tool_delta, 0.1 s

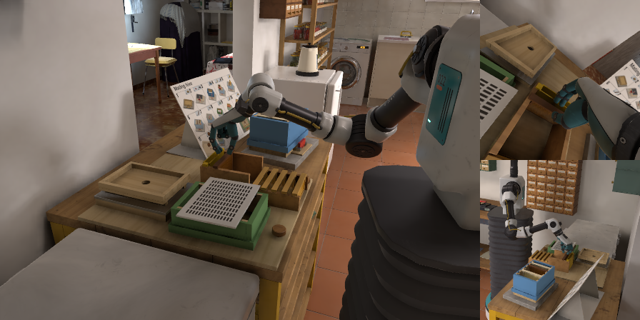R -42 438 1024, 0 100 0, -94 0 34, 17, tips 15 31 125, 24 63 125, 6 63 125, -10 40 66, -21 39 60. Base. Camera 572, 1 42 91, 100 -1 0

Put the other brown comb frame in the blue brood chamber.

R501500518500500501499t500499500i499499501m500499500r500500500l501500500 B500500500
